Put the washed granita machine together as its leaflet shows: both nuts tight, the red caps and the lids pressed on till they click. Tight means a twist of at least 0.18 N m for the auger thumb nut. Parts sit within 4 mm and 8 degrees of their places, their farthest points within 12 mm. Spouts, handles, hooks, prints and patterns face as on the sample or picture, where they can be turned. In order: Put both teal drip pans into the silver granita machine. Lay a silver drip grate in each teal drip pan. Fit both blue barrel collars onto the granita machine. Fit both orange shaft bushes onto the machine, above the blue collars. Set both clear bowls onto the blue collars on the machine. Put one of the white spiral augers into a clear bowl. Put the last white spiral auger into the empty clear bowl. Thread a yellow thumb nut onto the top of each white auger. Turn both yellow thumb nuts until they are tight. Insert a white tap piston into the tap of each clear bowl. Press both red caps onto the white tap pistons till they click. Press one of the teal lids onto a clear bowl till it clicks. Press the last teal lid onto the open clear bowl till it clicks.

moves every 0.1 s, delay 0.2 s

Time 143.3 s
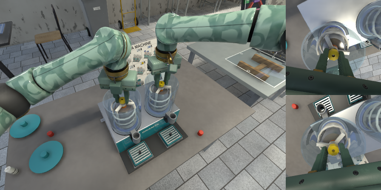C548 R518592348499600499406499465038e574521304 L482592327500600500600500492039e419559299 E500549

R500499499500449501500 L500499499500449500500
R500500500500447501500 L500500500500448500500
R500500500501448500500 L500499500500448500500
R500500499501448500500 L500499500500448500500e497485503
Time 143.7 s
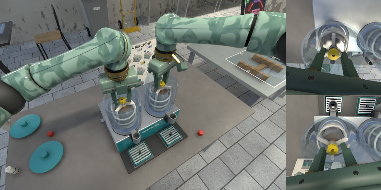C548 R518592348499600498443498418038e576527305 L482592326500600500587500550039e416553300 E500549

R500499499500448500500 L500499499500448500500
R500499500500447500500e501510500 L501499499500447500500
R500499500501448500500 L500499500500448500500
R500500499501448500500 L500499500499448500500
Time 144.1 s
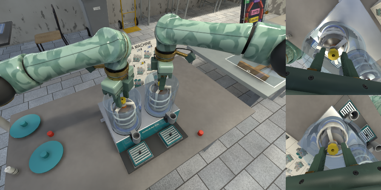C548 R518591348499600499518499402038e577532305 L482592326500600501526500597039e415545301 E500549

R500500499500448500500 L500499499499448500500e499487501
R500500499500447500500 L500499499500447500500
R500500500501448500500 L500500500500448500500
R500500499501447500500 L500499500500448500500
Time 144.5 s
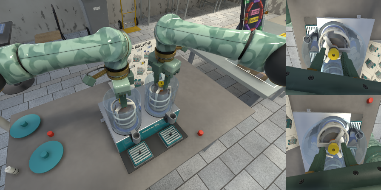C548 R518592348499600499582500443038e577537305 L482592326500600500450500587039e415539301 E500549

R500499499500448500500 L500499499500448500500
R500499500500448500500 L500499499500448500500
R500500500500448500500 L500499500500448500500
R500500499500448500500 L500499500500448500500e502488500
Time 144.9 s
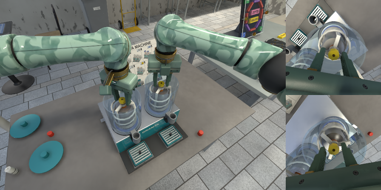C548 R518592348499600500598501518038e577543304 L482592326500600500403500526039e415531301 E500549

R500500499501447500500 L500500499500447500500
R500500499501451500500 L500500499500451500500
R500499499500469500500 L500499499500469500500
R500499500500489500483 L500499499500489500482
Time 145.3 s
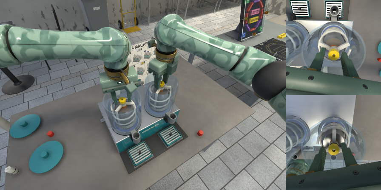C548 R518592348498600500557501582038e577549303 L482592326500600500413500450039e416525301 E500549

hold
hold
hold
R499500499500504500500 L500500499500504500500
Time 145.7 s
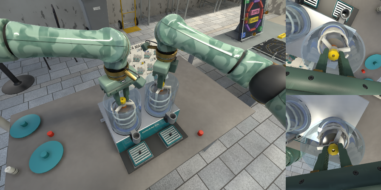C548 R518592348498600500541501591024e576549303 L482592326500600500424500435024e416524301 E500549

R499500499500522500500 L500500500500522500500
R499500499500541500500 L500500500500542500500
R499500499500551500500 L500500500500551500500
R499500499500553500500 L501500500500553500500
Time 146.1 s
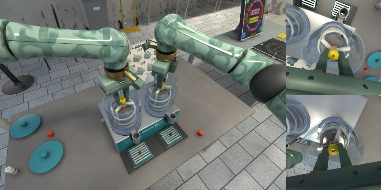C548 R518592348499600500560501580024e577547304 L482592326500600500412500453024e415527301 E500549

R499500499500553500500 L501500500500553499500
R499500499500554501500 L501500500500553499500e499519500
R499500499500553501500 L501500500500553500500
R499500499500553500500 L501500500500553499500
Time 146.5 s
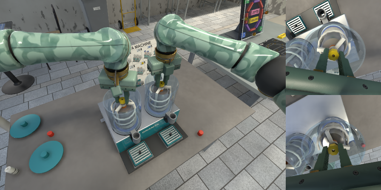C548 R518592348499600500599501515024e577542304 L482592327500600500404500530024e414534301 E500549

R499500499500553500500 L501500500500553499500
R499500499500553501500 L501500499500553500500e501519499
R499500499500553500500 L501500499500553499500
R499500499500553500500e499484500 L501500499499553499500
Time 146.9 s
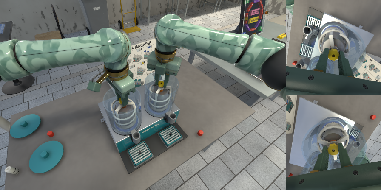C548 R518592348500600500581500441024e578537305 L481592327499600500453499588024e415541301 E500549

R499500499500553501500 L501500499499553500500
R499500499500553500500 L501500499499553500500
R499500499500553500500 L501500499499553499500e504519498
R498500499500553501500 L501500499499553500500
